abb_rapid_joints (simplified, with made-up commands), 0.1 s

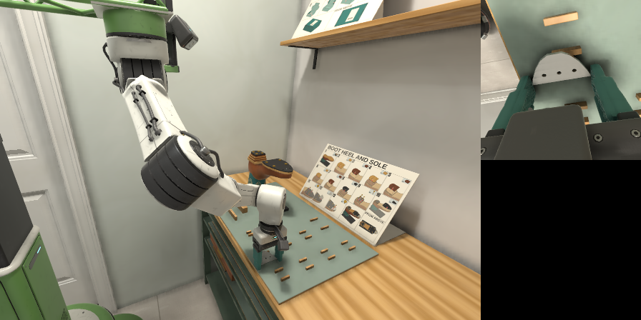R joints 91 73 -135 116 50 -62 -48, 619 -233 821, 1 -1 -100, 100 0 1, 69. Torso joints 556. Base. Camera 287 -680 1365, 42 84 -35, 90 -44 2
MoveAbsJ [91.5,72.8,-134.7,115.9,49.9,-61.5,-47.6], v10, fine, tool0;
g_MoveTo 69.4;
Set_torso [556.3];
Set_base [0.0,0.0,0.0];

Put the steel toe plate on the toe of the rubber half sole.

MoveAbsJ [92.1,73.4,-133.5,117.3,50.9,-62.4,-46.0], v60, fine, tool0;
g_MoveTo 59.5;
Set_base [0.1,0.0,0.0];
